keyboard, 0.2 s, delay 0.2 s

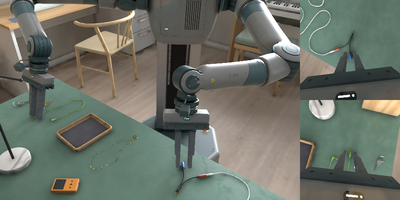R -440 634 827, -19 94 -27, -81 0 58, 30. L 101 627 569, -1 95 -32, -100 0 4, 24. Base. Camera 654, 0 57 82, 100 0 0

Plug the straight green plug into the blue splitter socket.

L> f1 w1
